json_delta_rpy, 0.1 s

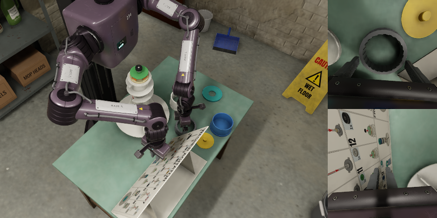R 469 -318 874, 0 0 -100, -99 17 0, 15. L 469 -49 740, 0 0 -100, 59 -81 0, 110. Base. Camera 717 -748 1915, -26 52 -82, 88 48 2

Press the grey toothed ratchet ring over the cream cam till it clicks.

{"left": {"position": {"x": 3.1, "y": 2.2, "z": -3.3}, "rotation": {"roll": 0.2, "pitch": -0.1, "yaw": 0.0}}}
